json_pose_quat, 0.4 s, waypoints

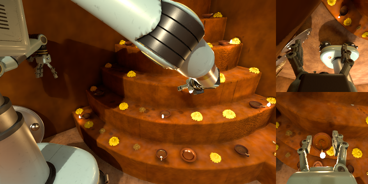R 462 -613 352, 79 23 -57, 35 -93 12, 61. L 483 241 355, -13 0 -99, 0 -100 0, 104. Camera -237 -541 692, 85 22 -47, 23 -97 -5
{"right": {"position": [0.462, -0.613, 0.352], "rotation": [0.030, -0.864, -0.188, -0.465], "gripper": 0.061}, "left": {"position": [0.483, 0.241, 0.355], "rotation": [0.001, 0.998, 0.000, -0.067], "gripper": 0.104}}

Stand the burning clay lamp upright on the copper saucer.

{"right": {"position": [0.351, -0.645, 0.264], "rotation": [-0.018, -0.879, -0.093, -0.466], "gripper": 0.057}, "left": {"rotation": [0.000, 0.998, 0.000, -0.067]}}
